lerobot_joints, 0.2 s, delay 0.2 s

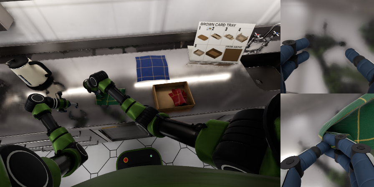R joints -40 31 66 23 -55 137, 571 231 86, 16 6 -98, -26 -96 -10, 0, tips 0 -5 145, 12 3 147, -12 1 146. L joints 35 9 91 42 -108 67, 495 412 42, 21 2 -98, 10 -100 0, 58, tips 0 38 146, 12 -37 146, -12 -36 146. Torso joints 760. Base. Camera 99 -7 847, 48 -7 -88, -15 -99 0
{"right_j1.pos": -40.4, "right_j2.pos": 30.7, "right_j3.pos": 65.7, "right_j4.pos": 22.8, "right_j5.pos": -55.0, "right_j6.pos": 136.8, "right_grip.pos": 0, "right_thumb_x.pos": 0.0, "right_thumb_y.pos": -4.8, "right_thumb_z.pos": 144.9, "right_index_x.pos": 11.5, "right_index_y.pos": 3.0, "right_index_z.pos": 147.0, "right_middle_x.pos": -11.5, "right_middle_y.pos": 0.6, "right_middle_z.pos": 146.2, "left_j1.pos": 35.5, "left_j2.pos": 9.2, "left_j3.pos": 91.1, "left_j4.pos": 42.2, "left_j5.pos": -108.2, "left_j6.pos": 66.5, "left_grip.pos": 46, "left_thumb_x.pos": 0.0, "left_thumb_y.pos": 38.0, "left_thumb_z.pos": 145.6, "left_index_x.pos": 11.5, "left_index_y.pos": -36.8, "left_index_z.pos": 146.4, "left_middle_x.pos": -11.5, "left_middle_y.pos": -36.4, "left_middle_z.pos": 146.4, "t1.pos": 759.7, "forward.pos": 0.0, "left.pos": 0.0, "turn_left.pos": 0.0}

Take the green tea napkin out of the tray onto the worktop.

{"right_j1.pos": -42.5, "right_j2.pos": 30.9, "right_j3.pos": 62.5, "right_j4.pos": 16.5, "right_j5.pos": -43.9, "right_j6.pos": 150.7, "right_grip.pos": 0, "right_thumb_x.pos": 0.0, "right_thumb_y.pos": 25.0, "right_thumb_z.pos": 125.0, "right_index_x.pos": 11.5, "right_index_y.pos": -21.7, "right_index_z.pos": 132.4, "right_middle_x.pos": -11.5, "right_middle_y.pos": -22.5, "right_middle_z.pos": 132.6, "left_j1.pos": 35.5, "left_j2.pos": 9.1, "left_j3.pos": 92.6, "left_j4.pos": 42.7, "left_j5.pos": -108.4, "left_j6.pos": 67.5, "left_grip.pos": 46, "left_thumb_x.pos": 0.0, "left_thumb_y.pos": 38.3, "left_thumb_z.pos": 145.6, "left_index_x.pos": 11.5, "left_index_y.pos": -36.6, "left_index_z.pos": 146.4, "left_middle_x.pos": -11.5, "left_middle_y.pos": -36.7, "left_middle_z.pos": 146.4, "t1.pos": 759.7, "forward.pos": -0.1, "left.pos": 0.0, "turn_left.pos": 0.0}
